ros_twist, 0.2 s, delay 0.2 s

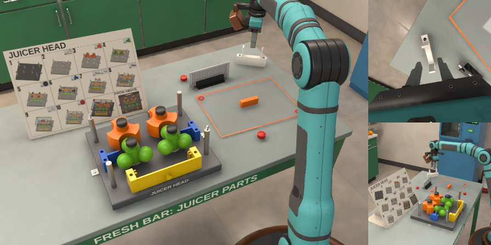R 789 -277 110, 0 0 -100, -76 64 0, 40. Base. Camera -253 559 884, 66 -32 -68, -45 -89 -1

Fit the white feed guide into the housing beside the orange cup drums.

twist: {linear: {x: 0.001, y: -0.001, z: -0.117}, angular: {x: 0.00, y: 0.00, z: 0.00}}
gripper: {position: 0.040}
cmd_vel: {linear: {x: 0.000, y: 0.000}, angular: {z: 0.00}}
